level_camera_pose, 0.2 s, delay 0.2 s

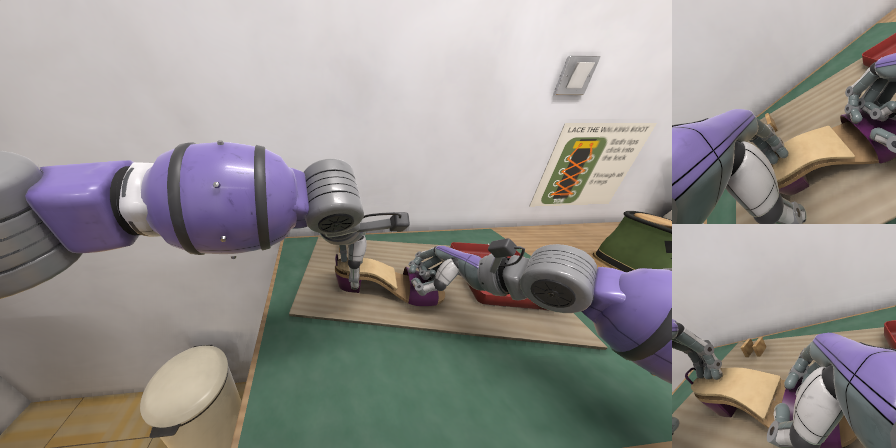R 152 313 359, -76 64 10, 13 -1 99, 11, tips 18 29 106, 17 65 108, 7 44 74, -10 40 66. L 40 286 356, 9 100 1, -13 2 -99, 57, tips 14 -10 124, 21 -82 125, 4 -82 123, -13 -83 122. Base. Camera 368, 0 46 89, 100 0 0
R538578340424564510513499599011t500500500i500500500m500500500r500500500 L510571339509600501487502401057t500500500i500500500m500500500r500500500 B500500500

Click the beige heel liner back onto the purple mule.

R538580340424564510513500599012i498503502 L510576339509600498487500401058m499499503
